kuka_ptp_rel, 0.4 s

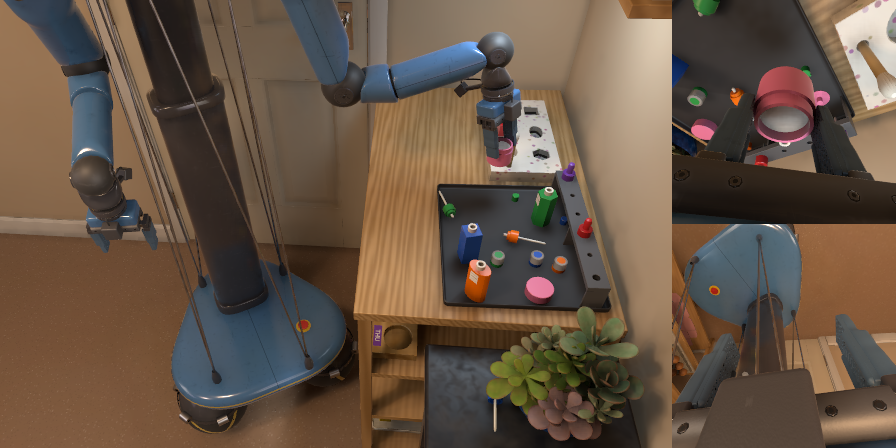R joints 8 -42 128 0 -94 12, 148 -225 920, -14 2 -99, -35 -94 3, 94. L joints 67 10 98 11 -98 -46, 299 613 991, 24 9 -97, -31 95 1, 54. Torso joints 830. Base. Camera 1098 -107 1821, -65 25 -72, 40 91 -5

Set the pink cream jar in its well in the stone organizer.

R: PTP_REL {A1 0.19, A2 -0.03, A3 0.02, A4 -0.01, A5 0.02, A6 -0.19}
L: PTP_REL {A1 7.14, A2 6.83, A3 2.72, A4 0.79, A5 -9.67, A6 -0.18}
L: GRIP(47.9)
